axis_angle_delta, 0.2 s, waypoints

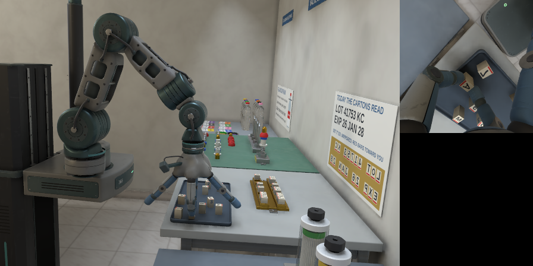R 431 -149 39, 3 0 -100, -9 100 0, 17, tips 0 -18 157, 123 0 139, 0 18 158, -123 0 139. Base. Camera 570 -1082 437, -13 97 -19, 99 14 5

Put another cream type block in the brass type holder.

position: 0.0 0.1 2.4; rotation: -0.19 0.17 0.97 0.3; gripper: 1.4; thumb: 0.0 0.1 -0.1; index: -0.2 0.0 0.3; middle: 0.0 -0.3 0.0; ring: 0.3 0.0 0.3
base: 0.0 0.0 0.0
